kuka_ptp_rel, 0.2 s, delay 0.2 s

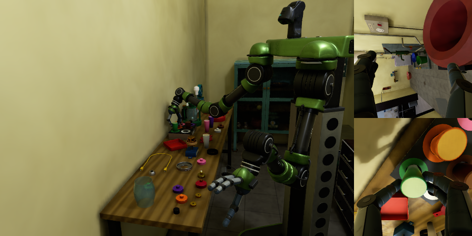R joints 55 42 66 39 -95 113, 500 -705 106, 0 0 -100, -94 -35 0, 36, tips 0 -27 145, 12 25 146, -12 27 147. L joints 30 14 122 0 -105 0, 586 510 231, 82 47 -33, -29 -17 -94, 126, tips 0 75 145, 12 -74 147, -12 -74 147. Torso joints 566. Base. Camera 815 1122 690, -17 -94 -28, -98 19 -5

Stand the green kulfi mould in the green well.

R: PTP_REL {A1 0.02, A2 -0.01, A3 -0.12, A4 0.00, A5 0.09, A6 -0.09}
R: GRIP(39.7)
R: SET_thumb({thumb_x 0.0, thumb_y -7.2, thumb_z 0.9})
R: SET_index({index_x 0.0, index_y 5.7, index_z 0.7})
R: SET_middle({middle_x 0.0, middle_y 6.5, middle_z 1.0})
